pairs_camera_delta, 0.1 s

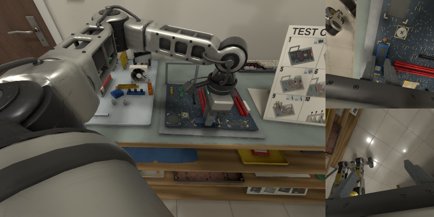R 515 209 -69, 0 71 70, 69 51 -52, 110. L 147 32 439, 0 71 70, 5 -70 71, 21. Base. Head 46 45. Camera 372, 0 -71 -70

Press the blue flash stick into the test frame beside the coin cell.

R: position x=+0 y=+0 z=+0 | L: position x=+0 y=+2 z=+2 rotation rx=+0.0 ry=-0.1 rz=-0.1 grip=-7 | base forward=+0 left=+0 turn_left=+0.0 | head pan=-0.1 tilt=+0.0
